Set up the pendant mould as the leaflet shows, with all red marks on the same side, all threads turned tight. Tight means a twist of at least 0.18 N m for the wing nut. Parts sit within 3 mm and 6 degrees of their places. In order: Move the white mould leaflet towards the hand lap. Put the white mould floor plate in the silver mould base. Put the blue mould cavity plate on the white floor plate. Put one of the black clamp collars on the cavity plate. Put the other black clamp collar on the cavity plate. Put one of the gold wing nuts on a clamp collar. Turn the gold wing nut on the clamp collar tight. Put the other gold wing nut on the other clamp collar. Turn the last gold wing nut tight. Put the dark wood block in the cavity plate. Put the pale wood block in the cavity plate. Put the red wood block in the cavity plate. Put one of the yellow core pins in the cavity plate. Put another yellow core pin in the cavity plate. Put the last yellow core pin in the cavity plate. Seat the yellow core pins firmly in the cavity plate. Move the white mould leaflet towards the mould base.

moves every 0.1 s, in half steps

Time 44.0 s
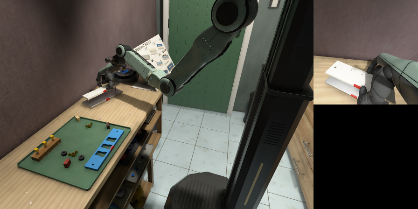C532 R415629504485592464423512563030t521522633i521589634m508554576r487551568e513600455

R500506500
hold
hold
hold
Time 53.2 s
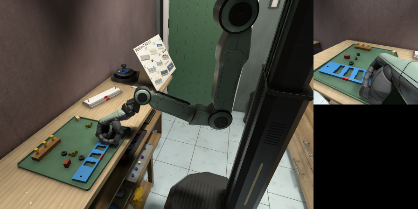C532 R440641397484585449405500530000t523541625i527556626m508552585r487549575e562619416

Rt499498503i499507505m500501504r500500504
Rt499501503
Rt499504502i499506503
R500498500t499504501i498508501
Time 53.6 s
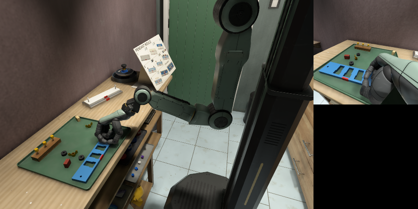C532 R440641397484585449405500530000t523544628i526562630m508552589r487549579e562619416

R500492500t499499501i498510500
R500480500t499492501i498512500
R500468500t500489502i498512500
R500458500t501488500i499511500
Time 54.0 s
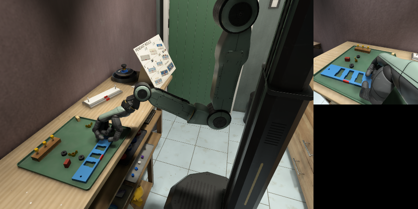C532 R440635397484585449405500530010t522536630i523577630m508553589r487549579e560619416

R500450500t501489499i499511500
R500460500t500490499i499510500
R500482500t499489504i498510504
Rt497492506i498508507
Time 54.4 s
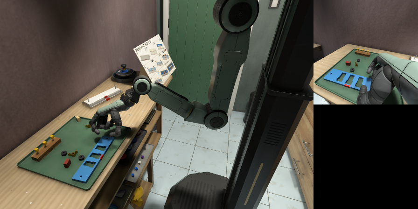C532 R440629397484585449405500530030t522522631i522590633m508553589r487549579e557619417

hold
Rt499498503i499502502
Rt500499501
hold
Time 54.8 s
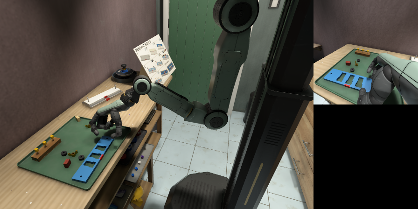C532 R440629397484585449405500530035t520519635i520594637m508553589r487549579e557619417

hold
hold
hold
hold
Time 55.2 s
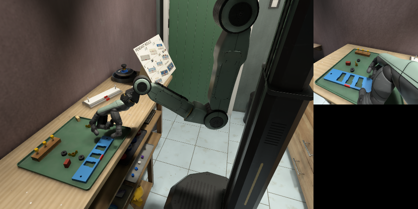C532 R440629397484585449405500530035t520519635i520594637m508553589r487549579e557619417

R486500482500498500500
R474502464500494500500
R471502463500494500500
R477502470500496500500
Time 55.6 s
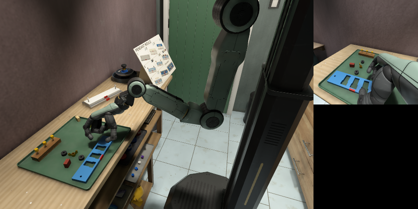C532 R435629390486585449404500526035t520519635i520594637m508553589r487549579e552619417

R487500481
hold
hold
hold
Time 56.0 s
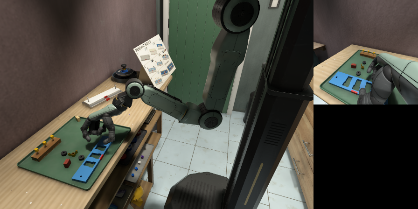C532 R434629389486585449403500526036t520519635i520594637m508553589r487549579e551619416

hold
R500524500
R501550502
R501556502t501501498i501499498
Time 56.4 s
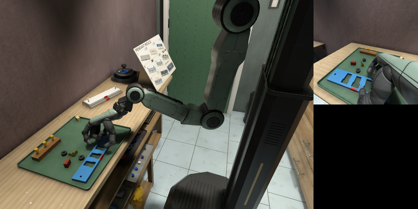C532 R434636389486585449403500526035t520519635i520594637m508553589r487549579e553619416

R500546500
R500528500i500499499
hold
hold
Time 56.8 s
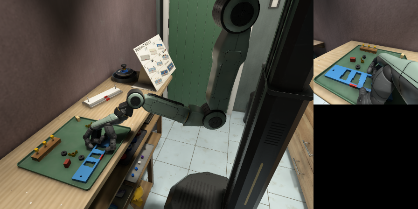C532 R434641389486585449403500526034t521520633i521593635m508553589r487549579e555619416

Rt499500501
Ri501497495
Ri501495495
hold
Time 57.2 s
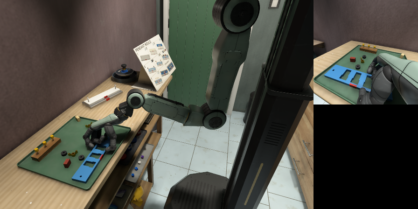C532 R434641389486585449403500526033t521519634i522589631m508553589r487549579e555619416

Ri501496499
Rt500501500i500499500
Rt501509498i501493498m500500498r500500499
Rt501517496i502487495m500499496r500500496
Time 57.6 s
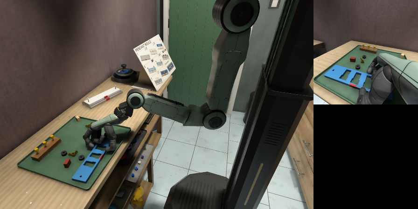C532 R434641389486585449403500526031t521520634i522588631m508553588r487549579e555619416

Rt502522494i503482493
Rt501520495m500500496r500500496
Rt501520494i503481493m500500496r500500497
Rm500500496r500500497
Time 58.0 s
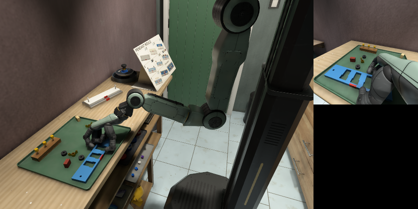C532 R434641389486585449403500526030t522521633i522588631m508552583r487549574e555619416

Rm500500496r500501497
hold
R502500499m500500496r500501497
R502496499
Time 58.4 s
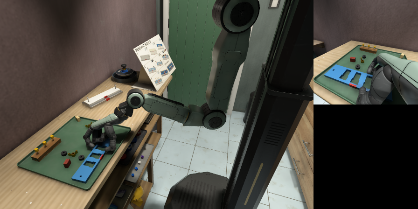C532 R434641389486585449403500526030t522521633i522588631m508552578r486550571e555619416

R499490498m500501497r500501497
R499480498
R500468500
R501458502
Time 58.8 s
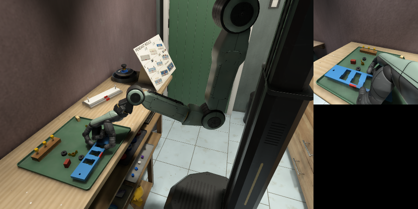C532 R434636389486585449403500526031t522521634i522587631m508553576r486551568e554619416

R498452513
R494448538500504500500
R489452569500508500500
R486462599500510500500
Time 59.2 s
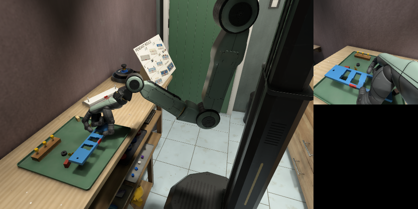C532 R433625400484585449405499530031t522521634i522587631m508553576r486551568e549619417

R486476616500512500500
R484488623500512500500
R484494623499512498500
R482494624502514499500
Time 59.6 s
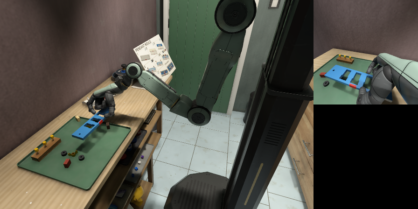C532 R429622427480584450408500539031t522521634i522587631m508553576r486551568e542618422

R482496624502514499500
R484496623502514499500
R484494623502514499500t499521494m500501499r500501499
R483494621500514500500
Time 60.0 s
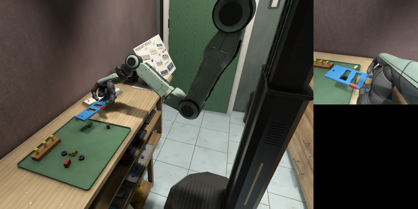C532 R425621455475585453412500548031t521521634i522588631m508554576r486552568e534616430

R483496621500514500500
R483496621503514501500
R484494623503514501500
R484494623502514499500
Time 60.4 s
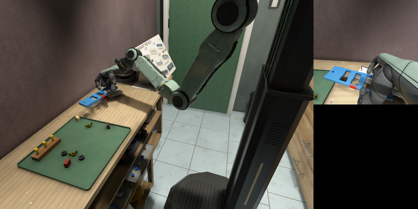C532 R421621482470584455417500556031t519521634i522588631m508554575r486552567e526611442

R484494619502514499500
R486496610503514501500
R488506586503512501500
R491520556502508499500t503520493
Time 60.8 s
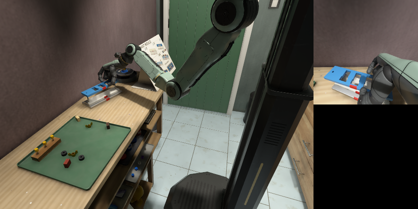C532 R418621504467584458422501563031t519521634i522588631m508554575r486552567e521604454

R495522529
hold
hold
hold
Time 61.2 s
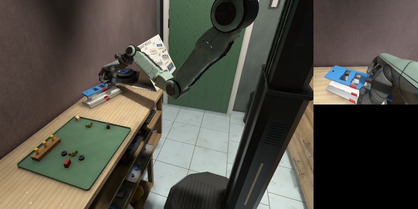C532 R417623506467585459423500563031t521521633i522587631m508554575r486552567e520603456

hold
hold
hold
R500500500
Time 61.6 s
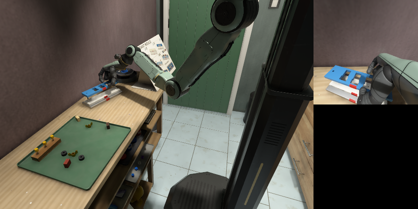C532 R417623506467585459423500564031t521521633i522587631m508554575r486552567e520604455

hold
hold
R500510500496502499500
R501520502493502498500
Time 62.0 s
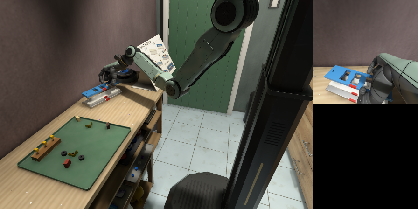C532 R417625506467584458423502564031t521521633i522587631m508554575r486552567e520604456

R501516502
R499508503
R500506500
R499504498
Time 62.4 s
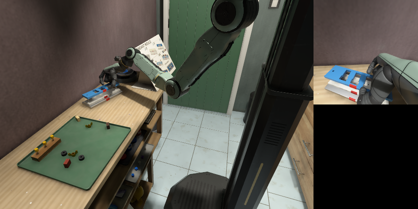C532 R417628507467584457423503564031t521521633i522587631m508554575r486552567e520604456

R499506498
R500506500
hold
hold
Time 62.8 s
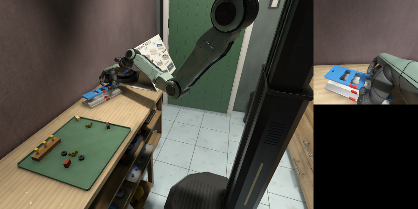C532 R417629507467584457423503564031t521521633i522587631m508554575r486552567e520604455

hold
hold
hold
R502506499
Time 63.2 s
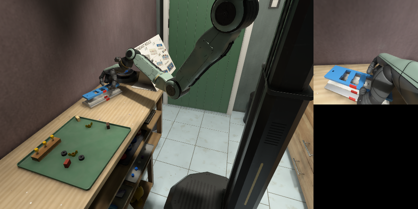C532 R417629507467584457423503564031t521521633i522587631m508554575r486552567e520604455

R502510499
R502510499498498501500
R503508501
R500506500500502500500
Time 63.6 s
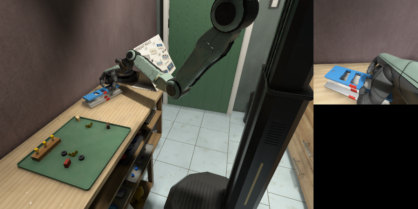C532 R418631507467584456423503563031t521521633i522587631m508554575r486552567e521604456

R497504499500506500500
R497504499500502500500
R501504497500496500500
R502506499498498501500
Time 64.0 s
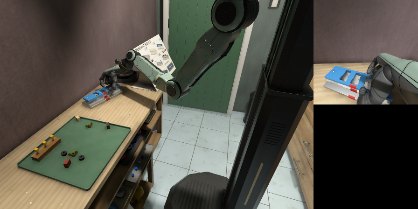C532 R417631507467584457423503564031t521521633i522587631m508554575r486552567e521604455

R501506502498502501500
R500512500
R500518500498500501500
R500522500t501521494i504482491
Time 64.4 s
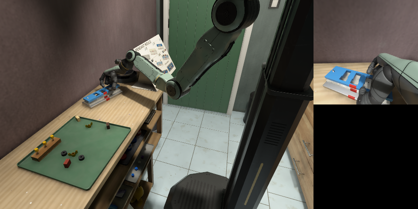C532 R417631507468585458423502564031t522520633i522587631m508554575r486552567e520604455

R500526500
R499528498497502499500i503482492
R499528498499502496500
hold
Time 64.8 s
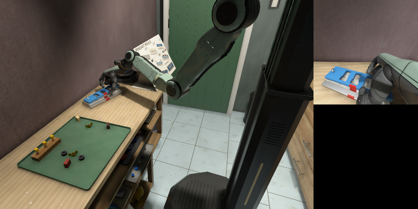C532 R417632507469587460423502564032t522520633i523587631m508554575r486552567e520604455

R502526499496502499500
hold
hold
R502516499492502503500
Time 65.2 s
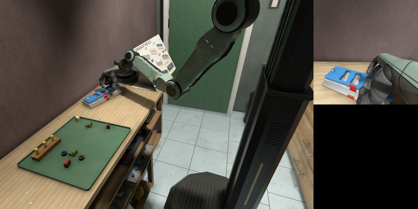C532 R417632507469587461423502564032t522520633i523587631m508554575r486552567e520604455

R502506499491502503500
R503496501491502503500
R503488501491502505500
R503486501
